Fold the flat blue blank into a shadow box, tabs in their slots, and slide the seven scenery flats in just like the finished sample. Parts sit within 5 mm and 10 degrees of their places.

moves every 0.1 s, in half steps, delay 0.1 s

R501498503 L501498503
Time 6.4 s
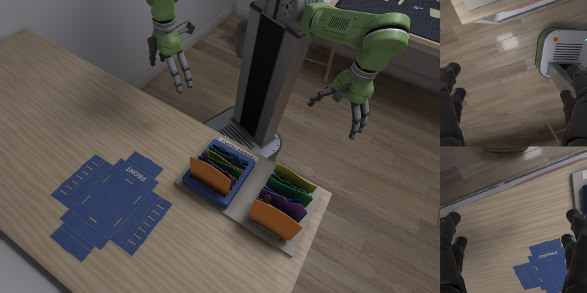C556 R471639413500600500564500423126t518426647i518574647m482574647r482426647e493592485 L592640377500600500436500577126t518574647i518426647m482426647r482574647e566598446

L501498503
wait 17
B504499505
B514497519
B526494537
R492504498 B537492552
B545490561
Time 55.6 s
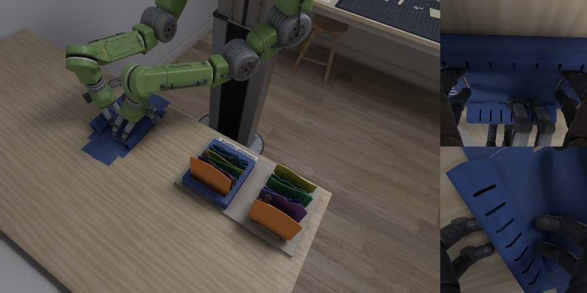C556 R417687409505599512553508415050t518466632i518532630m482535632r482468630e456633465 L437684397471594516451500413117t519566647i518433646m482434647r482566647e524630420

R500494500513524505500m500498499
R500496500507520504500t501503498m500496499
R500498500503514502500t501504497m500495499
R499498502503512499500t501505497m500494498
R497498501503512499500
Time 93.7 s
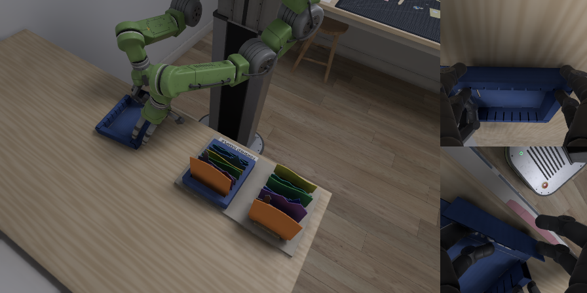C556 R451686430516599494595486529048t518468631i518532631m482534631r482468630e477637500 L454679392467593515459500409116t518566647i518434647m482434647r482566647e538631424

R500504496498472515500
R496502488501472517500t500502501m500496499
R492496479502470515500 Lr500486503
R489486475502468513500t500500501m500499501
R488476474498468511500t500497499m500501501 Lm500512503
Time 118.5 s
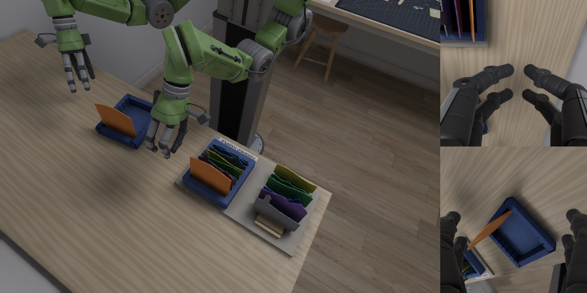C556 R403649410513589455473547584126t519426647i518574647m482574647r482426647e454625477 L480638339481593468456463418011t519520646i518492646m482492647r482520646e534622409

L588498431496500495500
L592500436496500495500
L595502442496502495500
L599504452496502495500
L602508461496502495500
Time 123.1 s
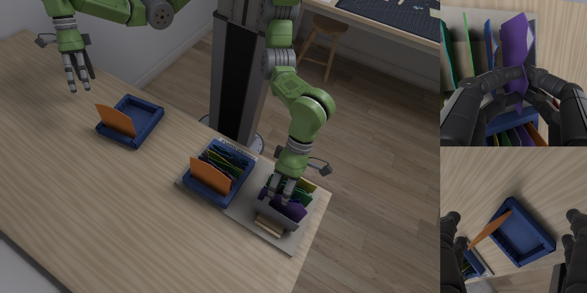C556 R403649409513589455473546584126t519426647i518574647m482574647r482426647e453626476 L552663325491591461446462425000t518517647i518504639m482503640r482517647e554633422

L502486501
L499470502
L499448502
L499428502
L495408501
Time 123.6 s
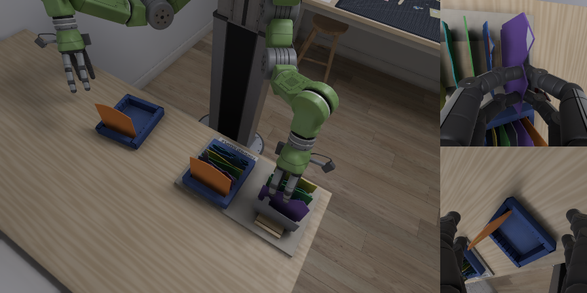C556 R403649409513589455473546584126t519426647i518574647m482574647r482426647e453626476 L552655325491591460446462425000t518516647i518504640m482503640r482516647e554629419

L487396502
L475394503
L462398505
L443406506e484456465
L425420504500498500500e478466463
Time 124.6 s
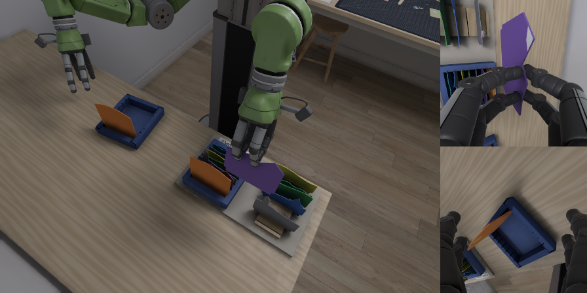C556 R403649409513589455473546584126t519426647i518574647m482574647r482426647e454626477 L519617327493591460449462423000t518516647i518504640m482503640r482516647e542611406

L393504527
L396504538499498502500
L400504547499496502500
L405502558
L408502564501498503500
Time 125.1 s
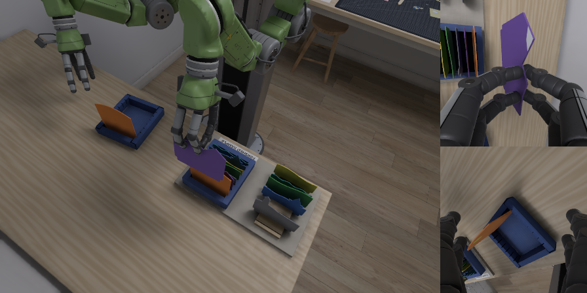C556 R403649409513589455473546584126t519426647i518574647m482574647r482426647e454626477 L490618336494591459452461421000t518516647i518504640m482503640r482516647e530611408

L414502570501498503500
L418502575499498502500
L422502579500498500500
L425502583502496501500
L428502585
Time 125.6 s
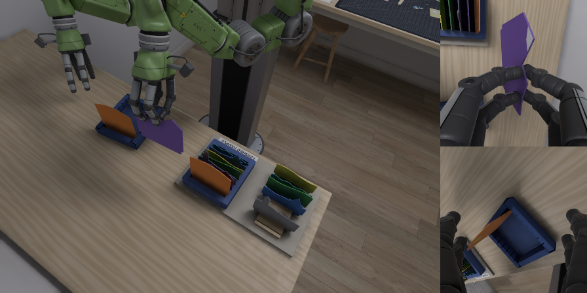C556 R403649410513589455473546584126t519426647i518574647m482574647r482426647e454626477 L467619356495591458454461420000t518516647i518504640m482503640r482516647e521609416

L432502587499498502500
L433506588
L433510588502498501500
L433518586502496501500
L433526581
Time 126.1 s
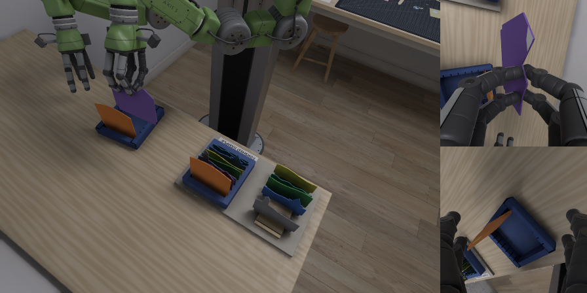C556 R403649410513589455473546584126t519426647i518574647m482574647r482426647e454626477 L447621380496591458457461419000t518516647i518504640m482503640r482516647e511607424

L434542575
L438556565499498502500
L449574546
L460584528
L477582507
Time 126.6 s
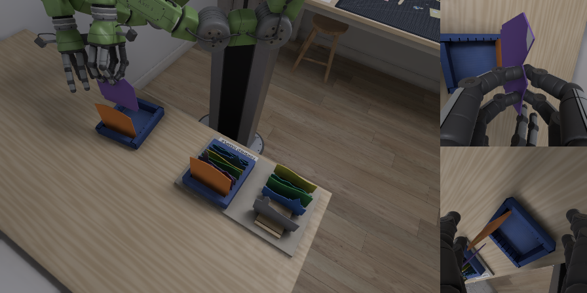C556 R403649410513589455473546584126t519426647i518574647m482574647r482426647e454626477 L431637397497590457458460418000t518516647i518504640m482503640r482516647e501616430

L491570492
L499540490
L503512495
hold
hold
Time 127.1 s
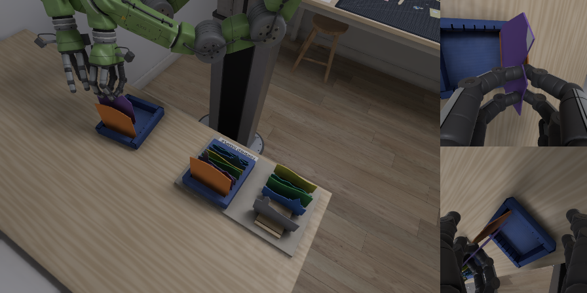C556 R403649410513589455473546584126t519426647i518574647m482574647r482426647e454626477 L428649397496590458458460418000t518516647i518504640m482503640r482516647e501622430

L502498501502500501500
hold
L503518499
L504552500502498497500
L504562500
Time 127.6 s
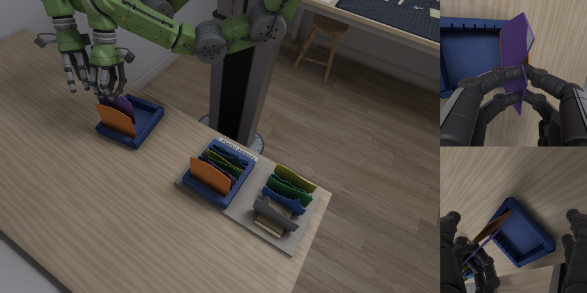C556 R403649410513589455473547584126t519426647i518574647m482574647r482426647e454626477 L428652397496591458459461418000t518516647i518504640m482503640r482516647e502624429

L503544499
L503522499
hold
hold
hold
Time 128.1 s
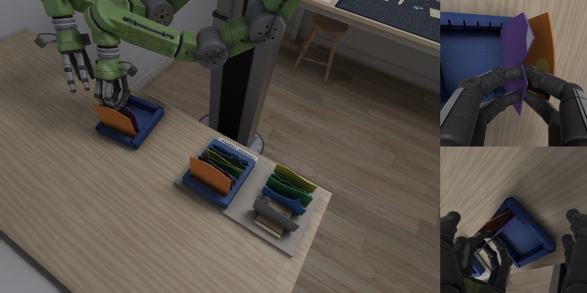C556 R403649410513589455473547584126t519426647i518574647m482574647r482426647e454626477 L428661396498591459459462417000t518516647i518504640m482503640r482516647e503627429

L503498502
hold
L502504501
L502508501
L504506500
L504502500
hold
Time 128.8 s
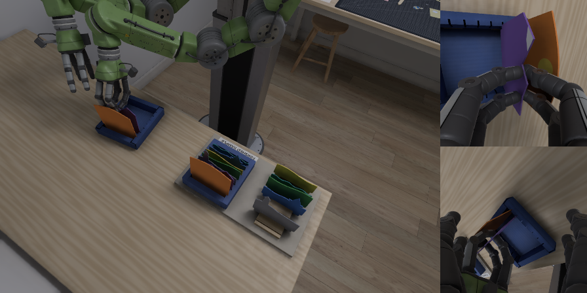C556 R403649410513589455473547584126t519426647i518574647m482574647r482426647e454626477 L428662397498591459459462417000t518516647i518504640m482503640r482516647e503627430

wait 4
L504498500
hold
hold
hold
L503508499
L503518499
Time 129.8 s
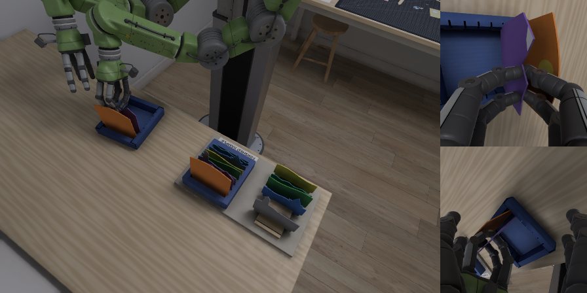C556 R403649410513589455473547584126t519426647i518574647m482574647r482426647e454626477 L428663396498591459459462417000t518516647i518504640m482503640r482516647e503628429

L503516499
L502510501
hold
hold
hold
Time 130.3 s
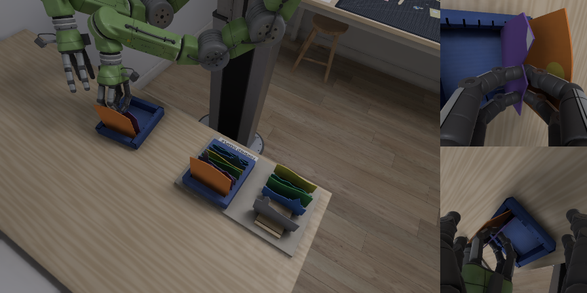C556 R403649410513589455473547584126t519426647i518574647m482574647r482426647e454626477 L428666396498591459459462417000t518516647i518504640m482503640r482516647e504629430

Lt500506500i500494503m500494503r500503500
Lr500504500
Lt500505499i500494503m500494503
Lt500501500i500495503m500496503r500501500
Lt500498500i500498502m500498502
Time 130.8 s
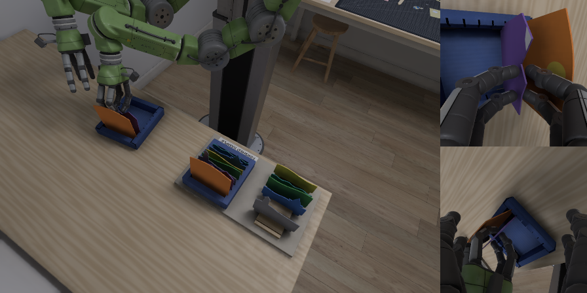C556 R403649410513589455473547584126t519426647i518574647m482574647r482426647e454626477 L428666396498591459459462417009t518522646i518497643m482496644r482519647e504629429

Lr500499500
Li500499501m500499501
Li500498501m500498501
Li500497502m500498501
Li500497502m500498501r500501500
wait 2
L503466499i500499500m500499500
L507434497
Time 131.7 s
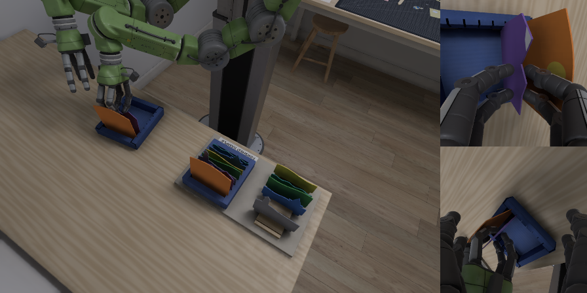C556 R403649410513589455473547584126t519426647i518574647m482574647r482426647e454626477 L428665396498591459459462417011t518520646i518493647m482493647r482519647e503628429

L513412489
L523406477
L536412459
L551426442
L561444429502502501500
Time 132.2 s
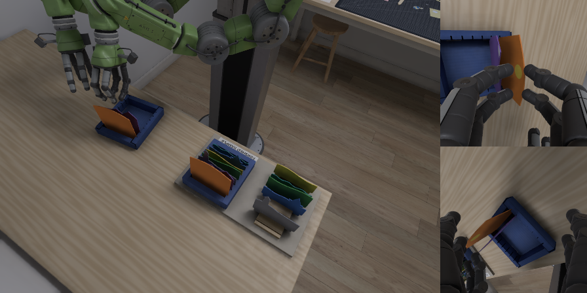C556 R403649410513588455473547584126t519426647i518574647m482574647r482426647e454626477 L434642390497591459459462417012t518520646i518492647m482492646r482520647e505619426

L568462422
L571480416502502501500
L572492415501504503500
L574500416
L573506417500502500500
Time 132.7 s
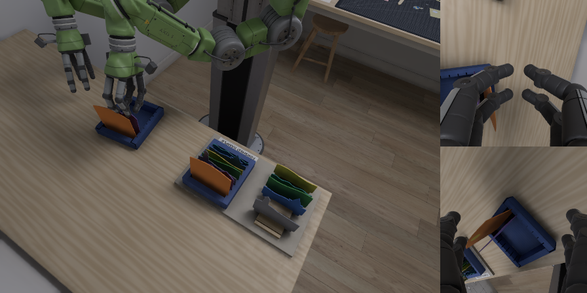C556 R403649410513588455473547584126t519426647i518574647m482574647r482426647e454626477 L451635367493592461457462418012t518520646i518492647m482492646r482520647e516621417

L573510417502502501500
L573514420501502503500
L575514421
L578514423499502502500
L582512428501504503500
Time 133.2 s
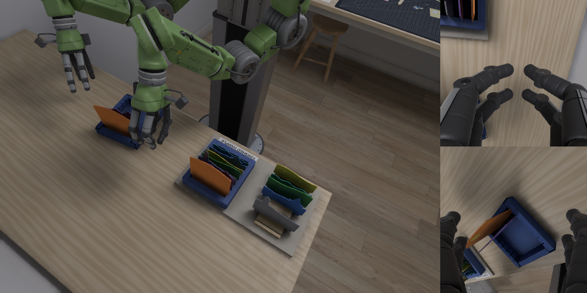C556 R403649410513588455473547584126t519426647i518574647m482574647r482426647e454626477 L473639343491592462456462419012t518520646i518492647m482492646r482520647e525626409

L585510432
L589510437501502503500
L591510440501504503500
L595508450501504503500
L601506460
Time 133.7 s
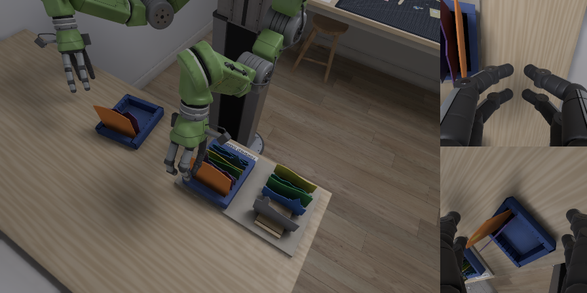C556 R403649410513588455473547584126t519426647i518574647m482574647r482426647e454626477 L494642327487592464454462419012t518520646i518492647m482492646r482520647e536629403

L605504472501502503500
L608502483501504503500
L611500494501506503500
L609502500502506504500
L607508503502504504500
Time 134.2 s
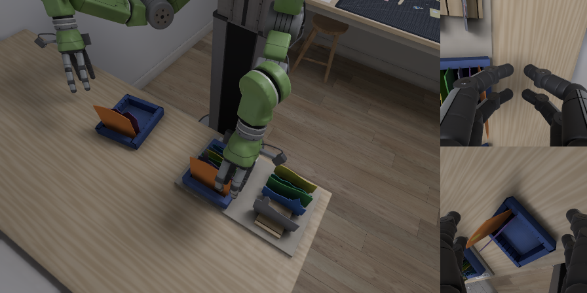C556 R403649410513589455473547584126t519426647i518574647m482574647r482426647e454626477 L526643321482592466452462421012t518520646i518492647m482492646r482520647e548630404

L599514506501504503500
L577526504
L550536502
L524526503
Le503484511
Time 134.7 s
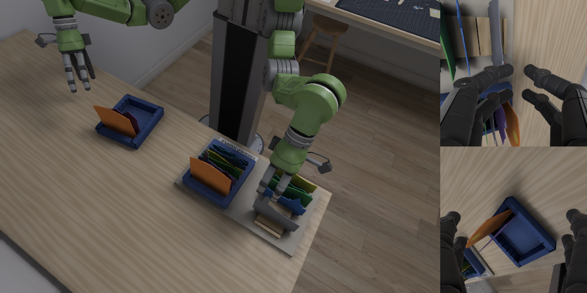C556 R403649409513589455473546584126t519426647i518574647m482574647r482426647e454626477 L543650321480592467451461422012t518520646i518492647m482492646r482520647e554633408

Re500502500 L501500503e499482509
L499498502500500500500
hold
L501500503
L497502501503500499500
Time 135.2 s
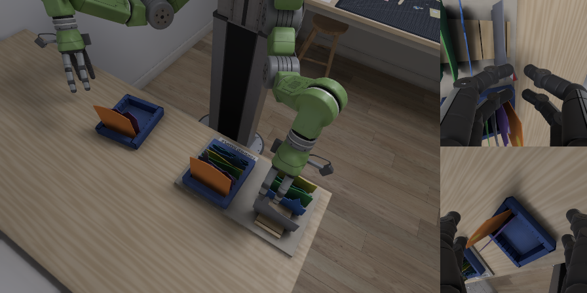C556 R403649410513589455473546584126t519426647i518574647m482574647r482426647e454626476 L544650321480592467451461422012t518520646i518492647m482492646r482520647e554630409

L491510499505498499500
L493532500504498498500
L497554501
L501564503
L501560503
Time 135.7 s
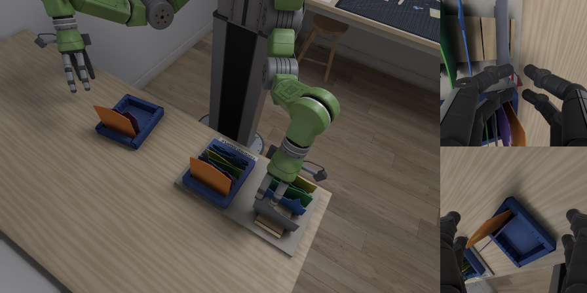C556 R403649409513589455473546584126t519426647i518574647m482574647r482426647e454626476 L542659321481593470451464420012t518520646i518492647m482492646r482520647e554634411

L502544504
L503524507
L503508507
hold
hold
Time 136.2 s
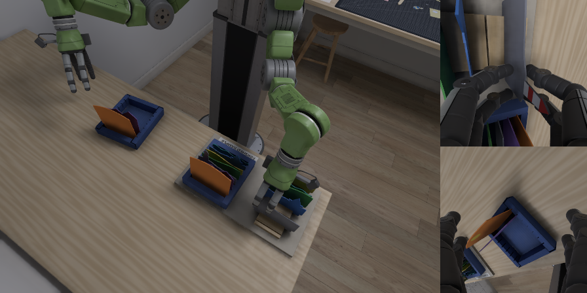C556 R403649409513589455473546584126t519426647i518574647m482574647r482426647e454626476 L543668322481593469451464420012t518520646i518492647m482492646r482520647e554636413

hold
hold
hold
L499498502
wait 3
Lt500496500i500507497m500507497r500497500
hold
Li500507497m500507497r500497500
Li500505497m500505497
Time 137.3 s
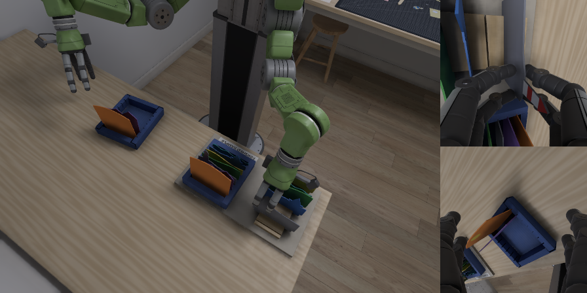C556 R403649409513589455473546584126t519426647i518574647m482574647r482426647e454626476 L543668322481593469451464420003t518516646i518498644m482498644r482517647e554636413

hold
Lm500503498
Li500503498m500504497
Li500504498m500505497
Lt501498500i500504498
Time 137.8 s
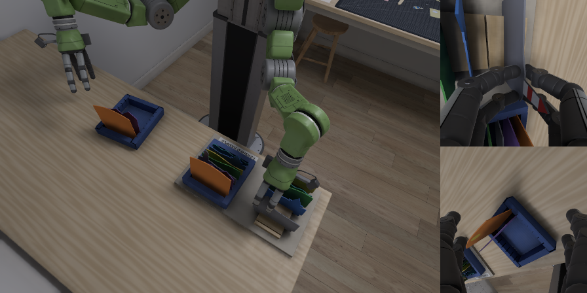C556 R403649409513589455473546584126t519426647i518574647m482574647r482426647e454626476 L543668322481593469451464420000t518517647i518501642m482501641r482517647e554636413

Lt501498499i500504497r500499500
Lt501496499r500498500
Lt500496498r500497499
L501496503
L501486503
L499472502
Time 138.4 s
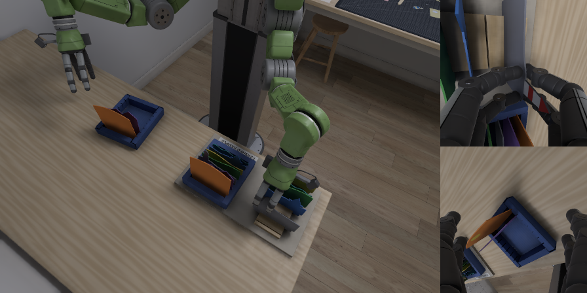C556 R403649409513589455473546584126t519426647i518574647m482574647r482426647e454626476 L543667322481593469451464420000t519516646i518503640m482502641r482516647e554636413

L497450501
L495428501
L480412502
L464404502
L443408501
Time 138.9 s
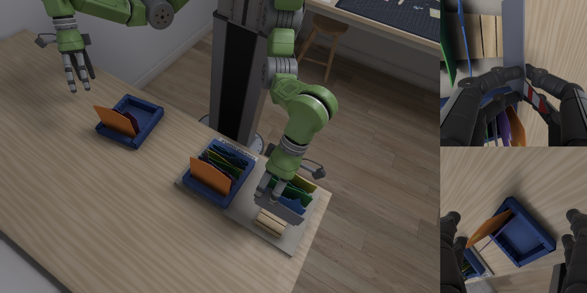C556 R403649409513589455473546584126t519426647i518574647m482574647r482426647e454626476 L539650322481593469451464421000t519516646i518503640m482503641r482517647e552629407

L427416501500498500500
L416430501499496502500
L408440501499496502500
L403450507499496502500
L399456514499496502500
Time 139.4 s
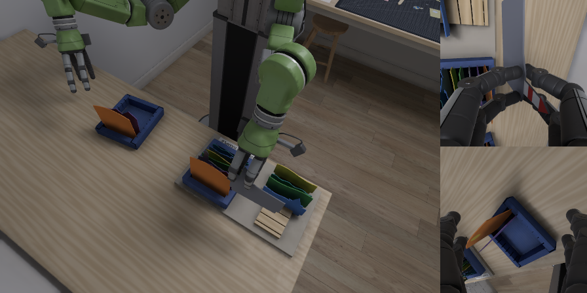C556 R403649409513589455473546584126t519426647i518574647m482574647r482426647e454626476 L518630322482593468454463419000t519516646i518503640m482503641r482517647e543619400

L399466528499496502500
L401474541499496502500
L404480555499496502500
L409486562
L414492570499498502500
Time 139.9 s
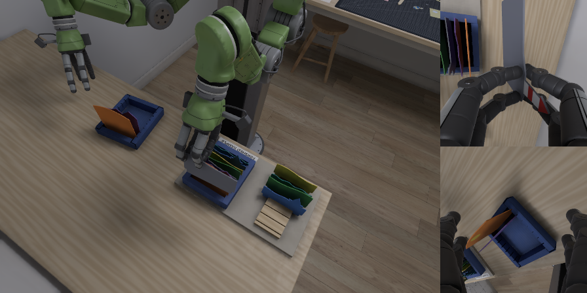C556 R403649409513589455473546584126t519426647i518574647m482574647r482426647e454626477 L490623332483593467457462418000t519516646i518503640m482503641r482517647e532615403

L418496575499498502500
L422500579499498502500
L426502581500498500500
L429504584500498500500
L432506587499498502500
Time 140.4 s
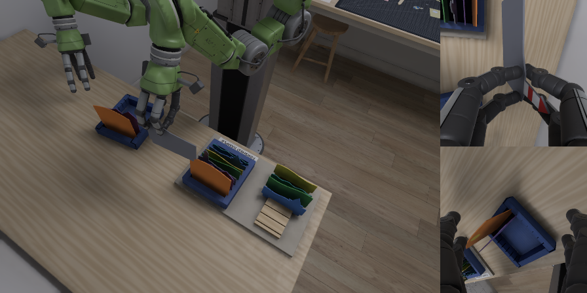C556 R403649410513589455473546584126t519426647i518574647m482574647r482426647e454626477 L469622353484592465459461417000t519516646i518503640m482503641r482517647e524615412

L432510590
L435510589502498501500
L436512588502498501500
L436514588499498502500
L434518587499498502500
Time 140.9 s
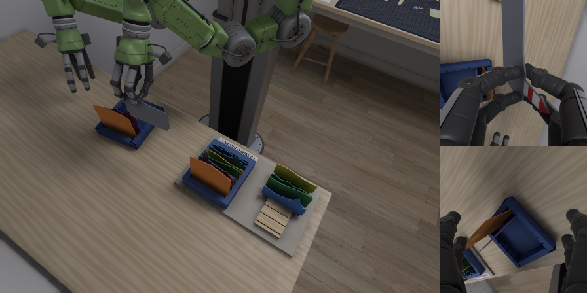C556 R403649410513589455473546584126t519426647i518574647m482574647r482426647e454626476 L450626377484592464461461417000t519516646i518503640m482503641r482517647e516616422

L434522587
L435530582502498501500
L435538578500498500500
L439552566499498502500
L447564550501500503500
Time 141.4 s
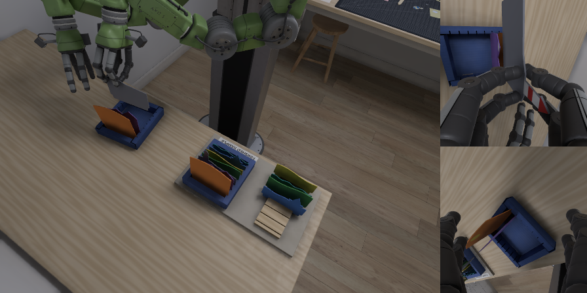C556 R403649410513589455473546584126t519426647i518574647m482574647r482426647e454626476 L430636401485592462464460416000t519516646i518503640m482503641r482517647e505619430

L464568525
L482562503
L497538493
L503512495
hold
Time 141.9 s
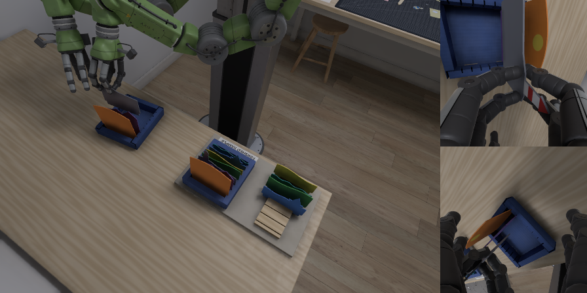C556 R403649410513589455473546584126t519426647i518574647m482574647r482426647e454626476 L424649403485592463464460416000t519516646i518503640m482503641r482517647e503625431

hold
hold
hold
hold
L504498498
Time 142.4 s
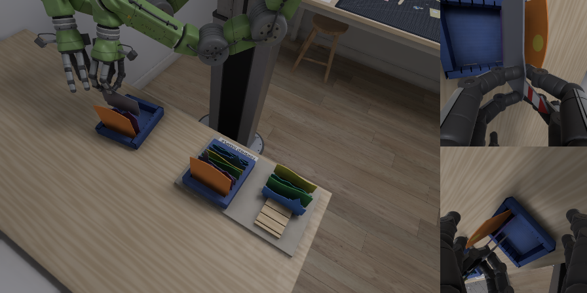C556 R403650410513589455473547584126t519426647i518574647m482574647r482426647e454626476 L424649403484592463463460416000t519516646i518503640m482503641r482517647e503625431

hold
Le516470500
Le516470500
Le516470500
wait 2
L503526502
L502552501
L501562503497502501500
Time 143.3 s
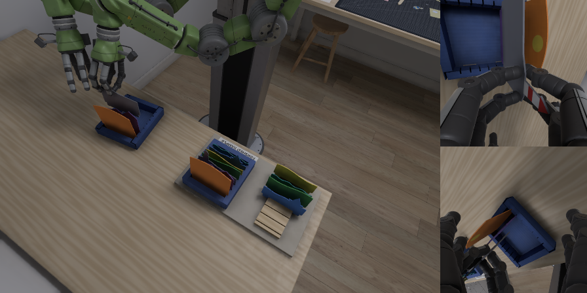C556 R403649410513589455473547584126t519426647i518574647m482574647r482426647e454626476 L424655403485592463463460416000t519516646i518503640m482503641r482517647e505628431

L501556503
L503544502
L503526499
L503512499
hold
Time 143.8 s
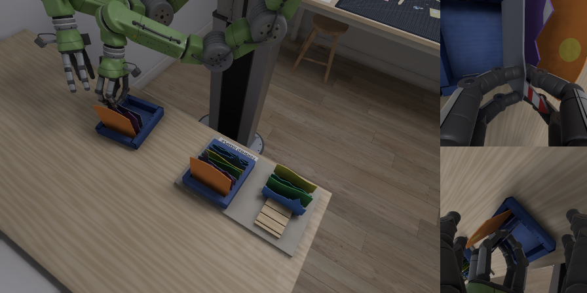C556 R403649410513589455473547584126t519426647i518574647m482574647r482426647e454626476 L424665403484591462463459417000t519516646i518503640m482503641r482517647e507632432

hold
hold
L503498502500502500500
hold
L502498501
hold
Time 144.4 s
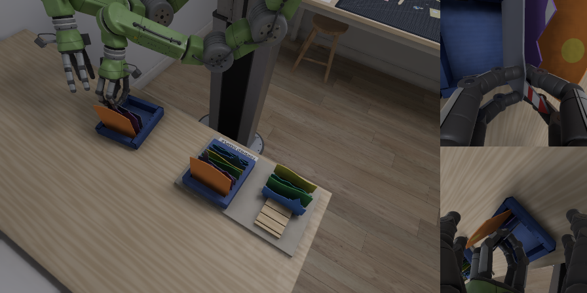C556 R403649410513589455473547584126t519426647i518574647m482574647r482426647e454626476 L424665403484591462462459417000t519516646i518503640m482503641r482517647e507632432

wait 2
L503504499
L503508499
L503506499
hold
Lt499500501r500499500
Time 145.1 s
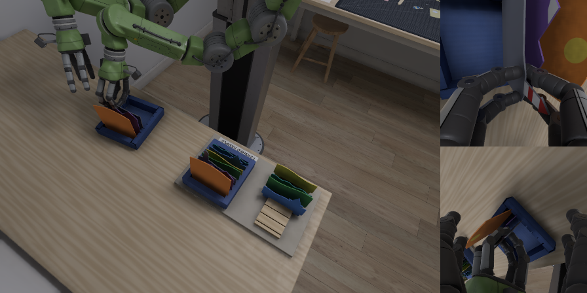C556 R403649410513589455473547584126t519426647i518574647m482574647r482426647e454626476 L424666403484591462462459417000t519516646i518503640m482503641r482517647e508632432

hold
Lt498499501
L503494502t499497499r500497499
L503488502t500496498
Lr500496498
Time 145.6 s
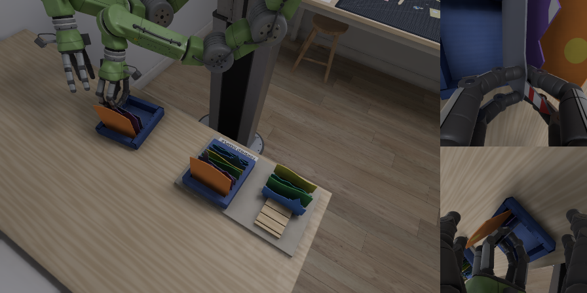C556 R403649410513589455473546584126t519426647i518574647m482574647r482426647e454626476 L424666403484591462462459417000t517517647i518503640m482503641r482517647e508632432

hold
L502498501
hold
hold
L499500502
L498500503500498500500
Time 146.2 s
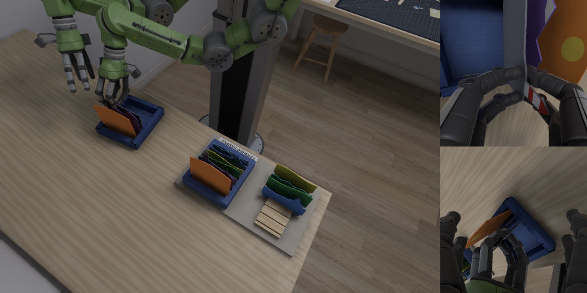C556 R403649410513589455473547584126t519426647i518574647m482574647r482426647e454626476 L424665403484591462462459417000t518517647i518503640m482503641r482517646e507632432

hold
L502500501
hold
hold
L503504499
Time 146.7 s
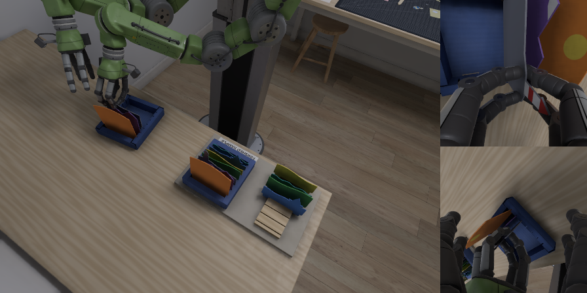C556 R403649410513589455473547584126t519426647i518574647m482574647r482426647e454626476 L423665404484591462463459417000t518517647i518503640m482503641r482517646e507631432

L505508499
L504506500
hold
hold
hold
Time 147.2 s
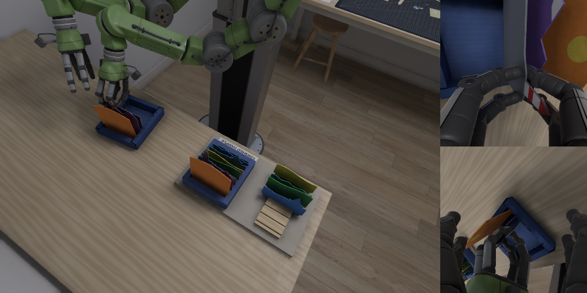C556 R403649410513589455473547584126t519426647i518574647m482574647r482426647e454626476 L423667404484591462463459417000t518517647i518503640m482503641r482517646e507632432

L503508499
L503516499
L503514499
L504510500t501499500r500499501
L504506500
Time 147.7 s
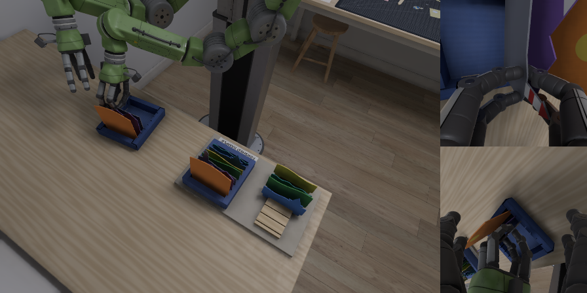C556 R403649410513589455473547584126t519426647i518574647m482574647r482426647e454626476 L423670403484591462463459417000t518517647i518504639m482503641r482517647e508633432

Lt502498499r500498500
Lt502496498r500496499
Lt501495497r500496498
Lt501500498i500495503m500495503r500502499
Lt500504498i500494503m500494503r500503499
